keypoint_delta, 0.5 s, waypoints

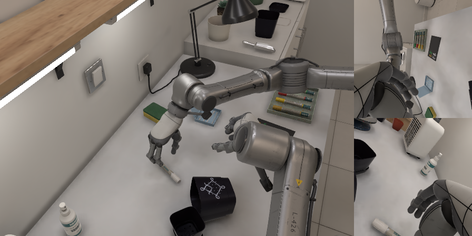R -54 773 677, 0 100 0, -77 0 -64, 45, tips 14 20 134, 26 81 135, 7 81 135, -11 43 71. L 104 581 556, -55 70 45, -66 -3 -75, 45, tips 14 -21 134, 26 -81 135, 7 -81 135, -11 -43 72. Camera 1608, -2 67 74, 100 3 0

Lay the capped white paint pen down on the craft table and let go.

R500471500504501503497501498t500500500i500501500m500500500r500500499 L500500500497500497502500503t500500501i500500500m500500500r500500500
